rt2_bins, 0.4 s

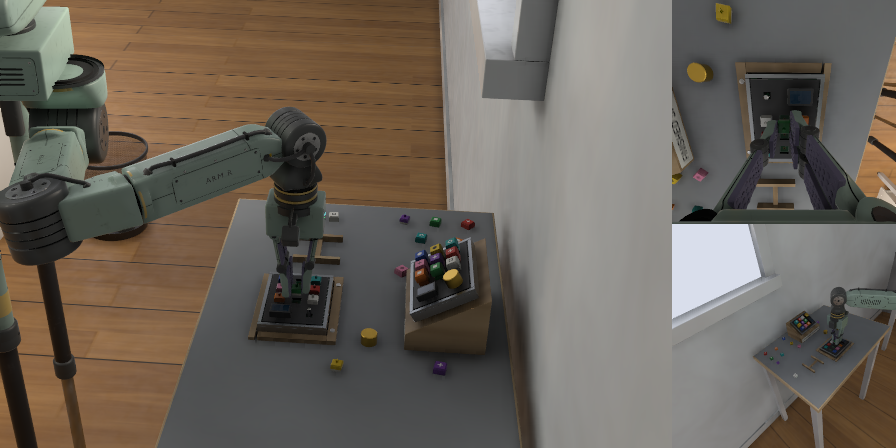R 597 -217 861, 1 1 -100, -99 11 -1, 15. Base. Camera 603 -1417 1694, 4 85 -52, 100 -3 2

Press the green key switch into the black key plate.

0 128 128 120 128 128 129 236 128 128 128
